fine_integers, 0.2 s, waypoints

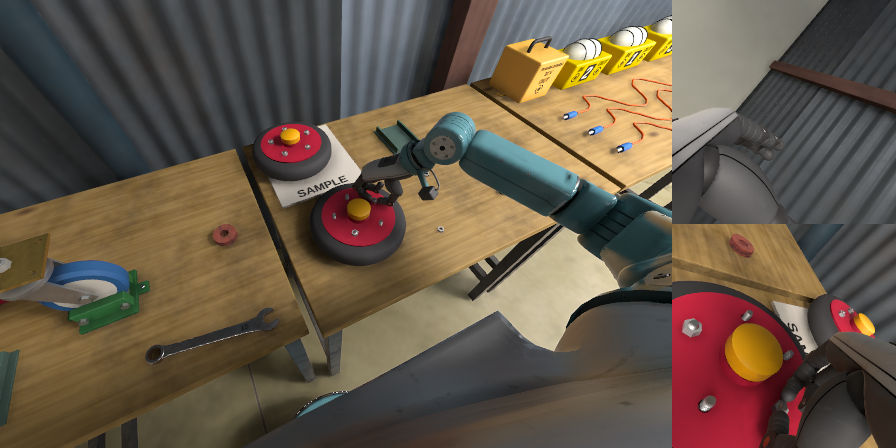R 473 -288 52, -1 -1 -100, 78 62 -1, 4, tips 18 34 106, 18 62 108, 7 44 71. L 434 438 631, 100 -9 2, -8 -96 -26, 96, tips 15 12 123, 21 -106 124, 4 -106 125. Base. Head -25 54. Camera 134 -31 535, 53 -25 -81, -42 -91 0
47296,-28841,5196,-13624,-28292,176,422,1762,3356,10614,1815,6195,10809,656,4361,7086,43383,43829,63114,-20803,3646,-21547,9600,1513,1194,12311,2122,-10563,12425,408,-10616,12531,0,0,0,-4384,9407

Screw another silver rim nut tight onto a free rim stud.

47439,-28782,5296,-8113,-30357,41,350,1762,3456,10614,1815,5995,10809,656,4361,7385,43400,43824,63096,-20807,3646,-21542,9600,1512,1192,12311,2122,-10561,12426,408,-10614,12531,1,0,-1,-4380,9407
